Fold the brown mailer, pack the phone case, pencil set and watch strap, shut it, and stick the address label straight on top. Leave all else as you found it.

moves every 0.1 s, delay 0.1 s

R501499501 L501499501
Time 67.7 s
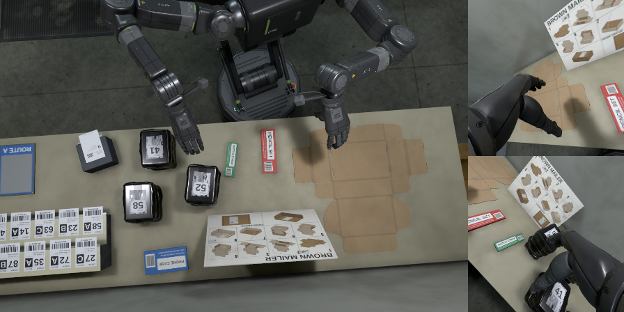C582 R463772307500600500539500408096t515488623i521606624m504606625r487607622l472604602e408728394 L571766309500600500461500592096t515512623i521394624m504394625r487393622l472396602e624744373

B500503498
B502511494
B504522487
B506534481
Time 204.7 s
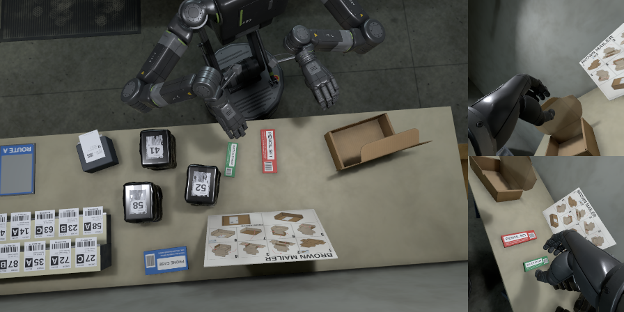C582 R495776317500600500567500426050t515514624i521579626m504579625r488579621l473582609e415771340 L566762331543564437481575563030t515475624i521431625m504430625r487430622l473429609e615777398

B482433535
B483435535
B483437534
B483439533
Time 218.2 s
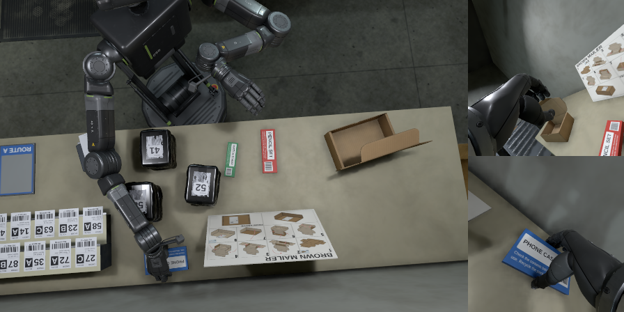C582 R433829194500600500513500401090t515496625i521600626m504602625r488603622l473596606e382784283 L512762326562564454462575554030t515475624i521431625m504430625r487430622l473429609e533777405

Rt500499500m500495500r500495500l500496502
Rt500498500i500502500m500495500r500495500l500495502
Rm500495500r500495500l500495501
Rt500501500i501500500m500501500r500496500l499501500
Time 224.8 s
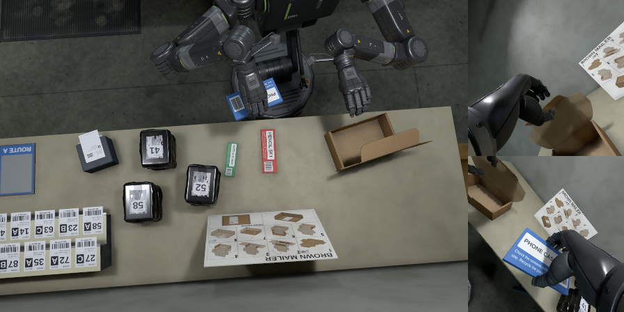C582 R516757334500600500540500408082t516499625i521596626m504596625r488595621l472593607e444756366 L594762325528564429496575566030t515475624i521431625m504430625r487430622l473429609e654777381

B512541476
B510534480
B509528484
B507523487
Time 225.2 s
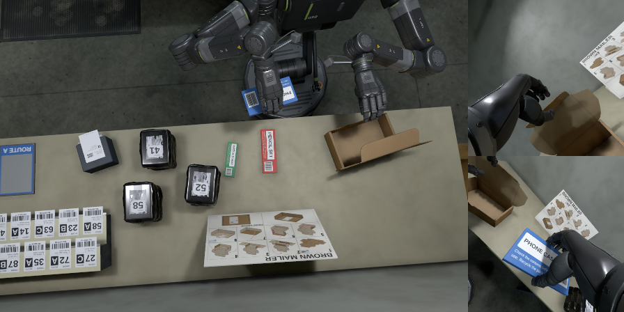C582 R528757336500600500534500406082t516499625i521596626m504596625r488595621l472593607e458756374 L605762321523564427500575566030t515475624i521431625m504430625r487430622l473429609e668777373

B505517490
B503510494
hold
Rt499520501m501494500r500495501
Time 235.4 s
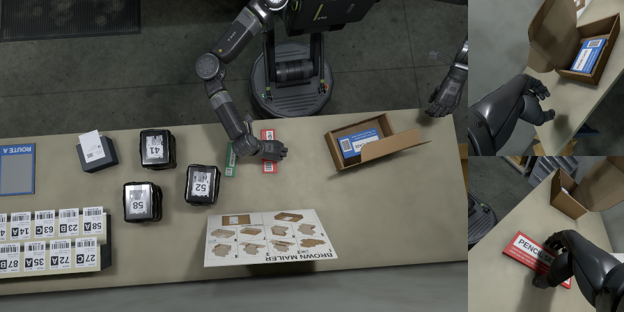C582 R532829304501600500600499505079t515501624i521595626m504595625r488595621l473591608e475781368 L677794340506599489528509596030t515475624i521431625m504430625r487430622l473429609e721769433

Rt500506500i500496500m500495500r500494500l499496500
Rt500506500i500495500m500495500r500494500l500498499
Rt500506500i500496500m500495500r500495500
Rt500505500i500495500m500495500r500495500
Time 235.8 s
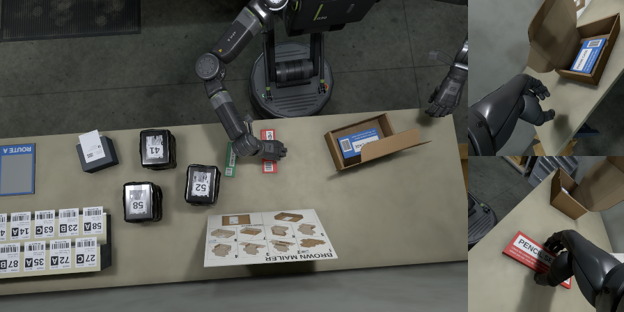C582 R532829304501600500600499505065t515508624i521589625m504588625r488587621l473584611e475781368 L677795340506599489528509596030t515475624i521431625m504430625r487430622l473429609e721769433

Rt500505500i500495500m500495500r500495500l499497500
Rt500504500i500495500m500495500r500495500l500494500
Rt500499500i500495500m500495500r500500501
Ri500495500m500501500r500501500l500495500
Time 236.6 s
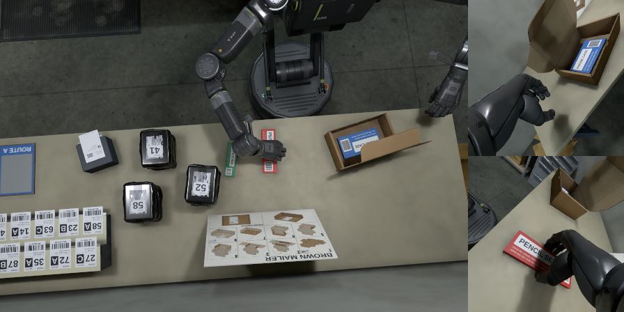C582 R532829304501600500600499505054t515513624i521582625m504582625r488582622l472579609e475781368 L677795340506599489528509596030t515475624i521431625m504430625r487430622l473429609e721769433

Rt501522496i500488499m500492499r500496500l500499500
Ri500487499
Rl500499500
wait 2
R501479501
R504460501500502500500e497483497
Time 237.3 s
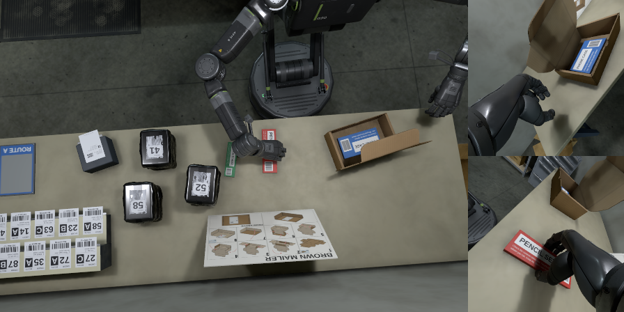C582 R532829304501600500600499505052t516514624i521581625m504581625r487581622l472578609e475781368 L677795340506599489528509596030t515475624i521431625m504430625r487430622l473429609e721769433

R516457501500507500500
R529468503500513501500
R540478504500517500500
R546482504500519500500
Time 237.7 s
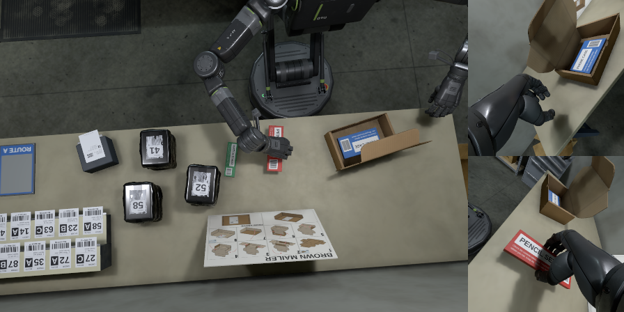C582 R538815304500600500600500495052t516514624i521581625m504581625r487581622l472578609e474776367 L677794340506599489528509596030t515475624i521431625m504430625r487430622l473429609e721769433

R548484505500519500500t499522496i500488499
R549484505500520500500
R548486505500520499500e516492485
R548489506499520499500
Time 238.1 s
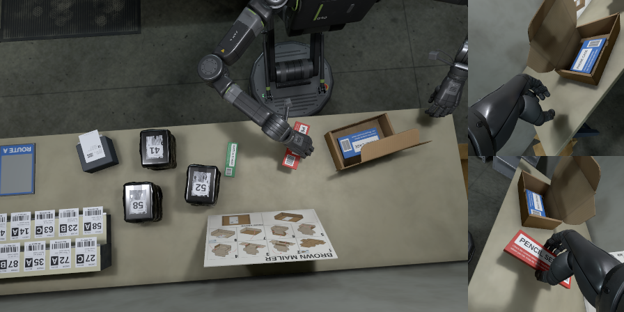C582 R558808306499600500594501467052t515514624i521581625m504581625r487581622l472578609e479774362 L677795340506599489528509596030t515475624i521431625m504430625r487430622l473429609e721769433

R548491506499520500500
R549493507500520500500
R548494506500520499500
R546496506500519499500
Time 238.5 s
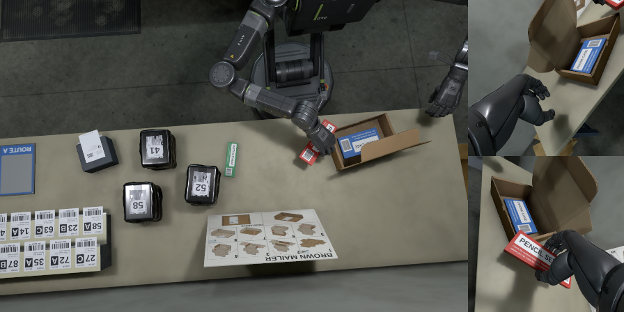C582 R579804309499600500581500442052t515514624i521581625m504581625r487581622l472578609e490771355 L677795340506599489528509596030t515475624i521431625m504430625r487430622l473429609e721769433

R543497505500518500500
R541498504500517500500
R539498503499516500500e541495487
R538498503499515500500e543494489
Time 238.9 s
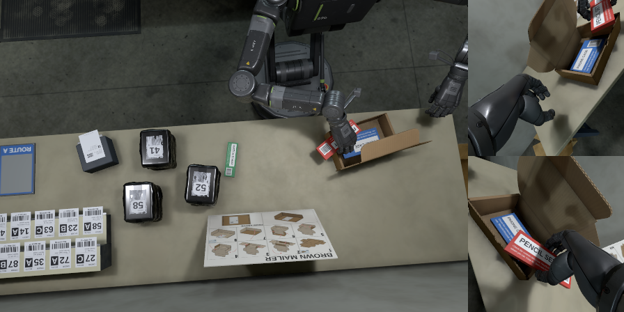C582 R598803311500600500563500422052t515514624i521581625m504581625r487581622l472578609e507771348 L678795340506599489528509596030t515475624i521431625m504430625r487430622l473429609e721769433

R537498503500515500500e545494491
R537499503500515500500
R538498503499516500500
R535498503499514500500
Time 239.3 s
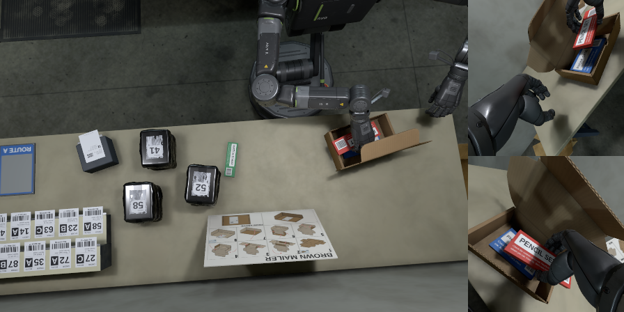C582 R615803312500600500544500410052t515514624i521581625m504581625r487581622l472578609e526768344 L678795340506599489528509596030t515475624i521431625m504430625r487430622l473429609e721769433

R522498503500509499500
hold
hold
hold
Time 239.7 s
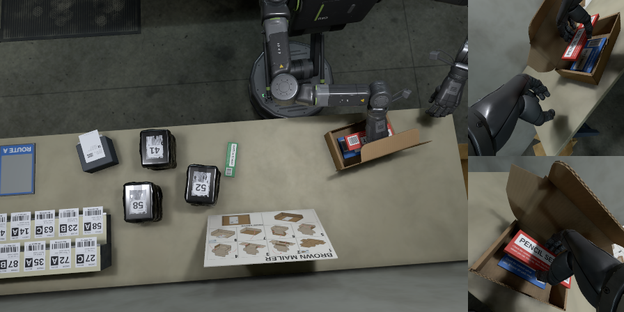C582 R625803313500600500531500405052t515514624i521581625m504581625r487581622l472578609e538768344 L678795340505599489528509596030t515475624i521431625m504430625r487430622l473429609e721769433

R499499501
hold
R500499501
R500499501
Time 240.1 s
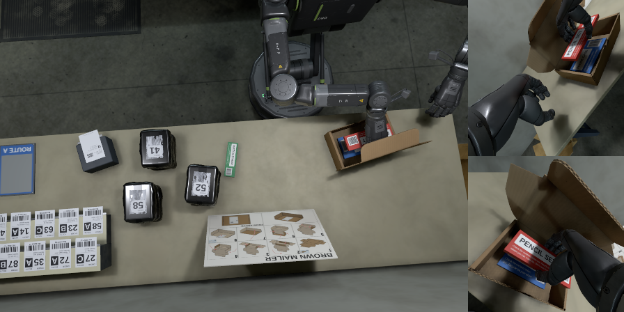C582 R625803312500600500531500405052t515514624i521581625m504581625r487581622l472578609e538768344 L678795340506599489528509595030t515475624i521431625m504430625r487430622l473429609e721769433

hold
hold
hold
R500518497
R501536494
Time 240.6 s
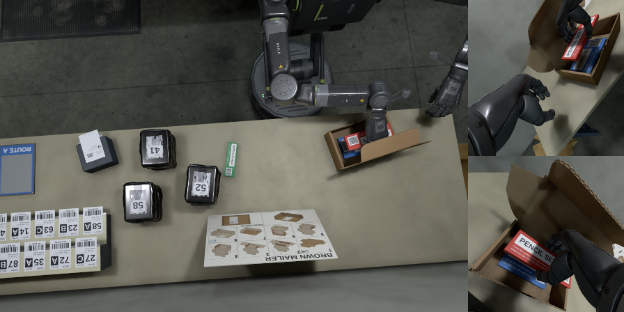C582 R625803313500600500531500405052t515514624i521581625m504581625r487581622l472578609e538768344 L678795340506599489528509596030t515475624i521431625m504430625r487430622l473429609e721769433

R501542496e502519503
R500535499
R499526501
R498519501t499516498i500491499m501494499
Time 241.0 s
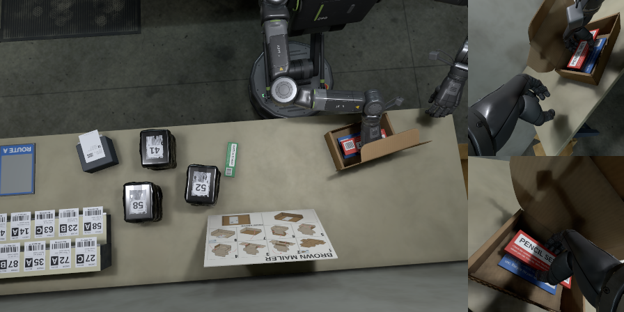C582 R626819311500600500531500405052t515514624i521581625m504581625r487581622l472578609e538775346 L678795340506599489528509596030t515475624i521431625m504430625r487430622l473429609e721769433

R499509501t500506500i500497500m500498500r500499500
Rt500499500i500501500m500501500r500501500l500501500
R499498501i500502500m500502500r500502500l500502500
Rt500499500i500502500m500502500r500502500l500503500
Rt500499500i500502500m500502500r500503500l500503500
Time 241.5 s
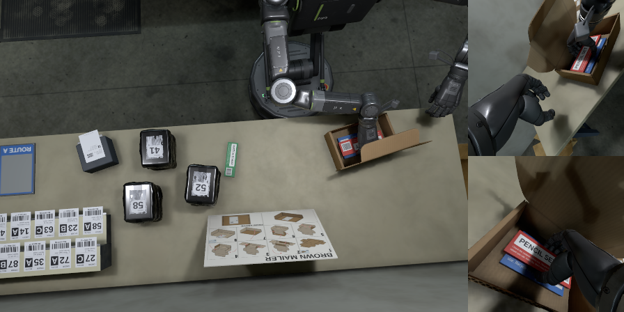C582 R626824311500600500531500405057t515512624i521583625m504583626r487583622l473580609e538778346 L678795340506599489528509596030t515475624i521431625m504430625r487430622l473429609e721769433

Rt500494500i500505500m500505500r500505500l500507500
Rt500492500i500506500m500506500r500506500l500510500
Rt500494500i500504500m500504500
hold
Rl500501500
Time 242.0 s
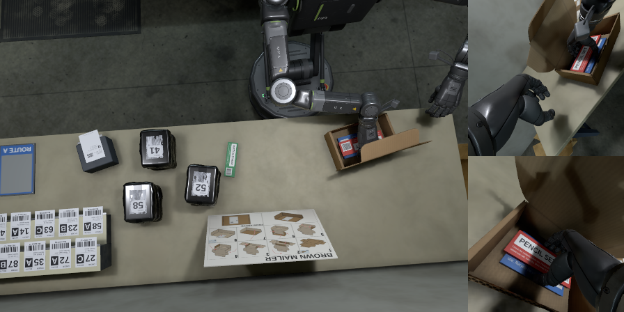C582 R626824311500600500531500405070t515504625i521589626m504589626r487589622l472591609e538778346 L678795340506599489528509596030t515475624i521431625m504430625r487430622l473429609e721769433

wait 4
R498499501t500501500
hold
hold
hold
R499477500
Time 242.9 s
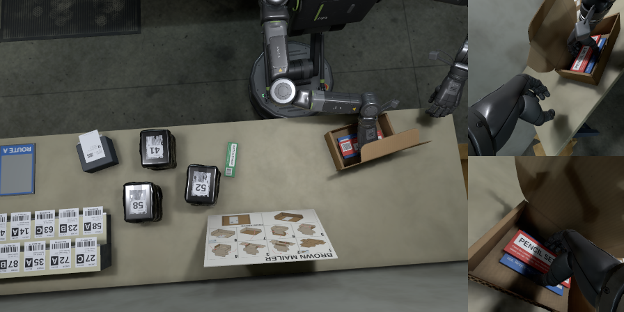C582 R625824311500600500531500405070t515504624i521589626m504589626r487590622l472591608e538778346 L678795340506599489528509596030t515475624i521431625m504430625r487430622l473429609e721769433

R497457500
R490453500499498501500e492474495
R479465499499496501500
R464478497498492502500
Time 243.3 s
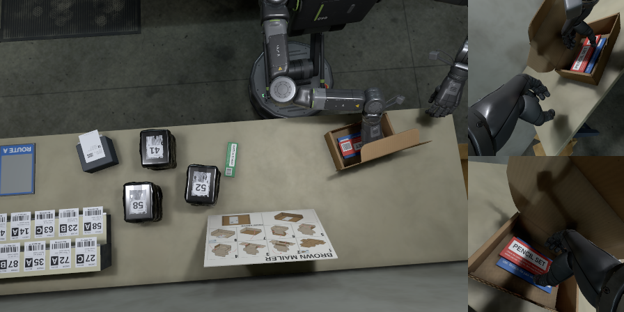C582 R624811311500600500532500405070t515504624i521589626m504589626r487590622l472591608e537772345 L678795340506599489528509596030t515475624i521431625m504430625r487430622l473429609e721769433

R452488496497488502500
R445495496497486503500
R443497496497486503500e443497510
R443497496497486503500
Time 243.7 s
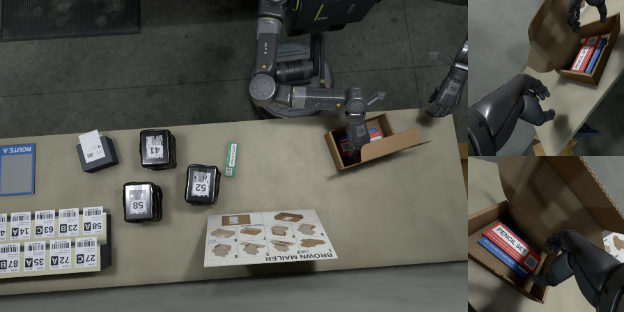C582 R606805308497600495547497412070t515504624i521589626m504589626r487590622l472591608e517769345 L677795340506599489528509596030t515475624i521431625m504430625r487430622l473429609e721769433

R444498495497486503500
R443499494497486503500
R443500493497486503500
R444502493497486503500e454498528
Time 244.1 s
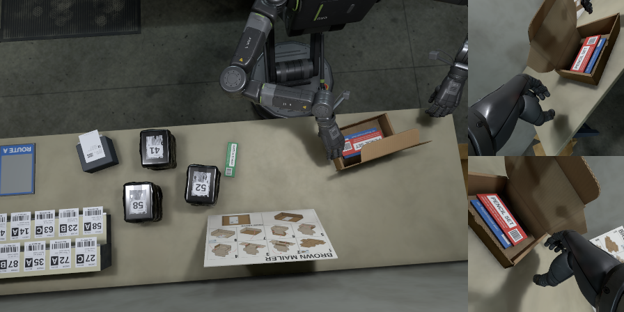C582 R582805305494599489564495423070t515504624i521589626m504589626r487590622l472591608e494769352 L678795340506599489528509595030t515475624i521431625m504430625r487430622l473429609e721769433

R445504494497487503500e458496529
R445505495497487503500
R445506495497487502500
R446505495497487502500
